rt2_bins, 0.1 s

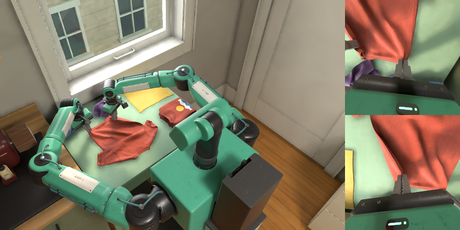R 705 -3 801, 0 4 -100, -43 90 4, 2. L 728 146 797, -1 -21 -98, 2 98 -21, 4. Base. Camera -249 412 1912, 51 -44 -74, -65 -76 1

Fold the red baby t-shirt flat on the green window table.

0 128 125 130 131 128 124 245 128 127 129 128 128 128 242 128 128 128
